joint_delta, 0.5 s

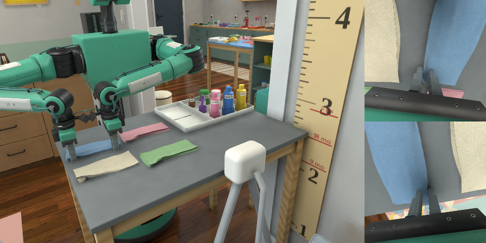R joints 82 70 -90 122 87 -88 -31, 453 -339 14, -7 1 -100, 99 -11 -7, 14. L joints 91 -8 -99 83 96 -82 -6, 472 -190 14, -6 1 -100, -99 10 6, 13. Torso joints 516. Base. Camera 1348 -435 489, -77 48 -41, 55 83 -5

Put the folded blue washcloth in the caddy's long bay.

R498507501511500500504493 L500501500510499500509493 B500500500
